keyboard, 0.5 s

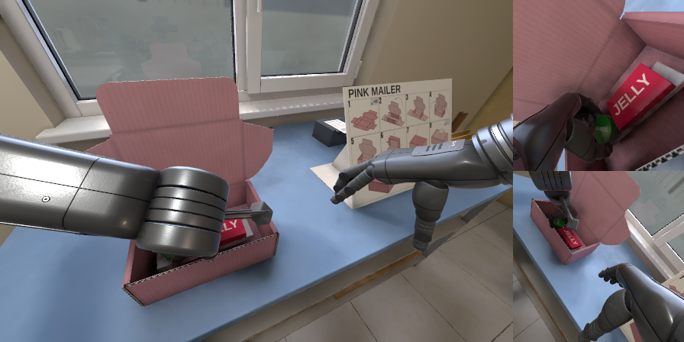R 185 217 175, 0 100 1, -70 0 72, 96, tips 15 -12 123, 21 105 124, 4 106 126, -13 107 122, -27 102 104. L -149 324 190, -32 94 -12, 36 1 -93, 47, tips 15 -12 125, 21 -76 126, 4 -74 125, -12 -68 122, -27 -69 109. Base. Head -4 17. Camera 359, 1 61 79, 100 -2 0

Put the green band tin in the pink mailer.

L> z15 thumb 0 10 0 index 0 -11 0 middle 0 -11 0 ring 0 -14 0 little 0 -14 0
